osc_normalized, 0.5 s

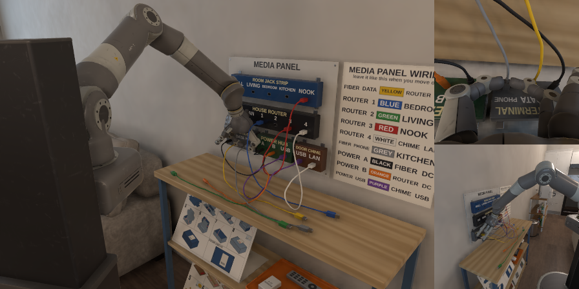R 743 -259 111, 35 -15 -92, 49 87 5, 9, tips 0 -17 157, 30 127 155, 0 15 160, -30 126 155. Base. Camera -561 -465 582, 92 23 -33, 23 -97 -3

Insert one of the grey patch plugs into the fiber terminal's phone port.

[-0.032, 0.017, -0.004, 0.000, 0.000, 0.000, 0.79, 0.000, -0.072, 0.025, 0.000, 0.000, 0.000, 0.000, 0.100, 0.036, 0.000, 0.000, 0.000, 0.000, 0.000, 0.000]
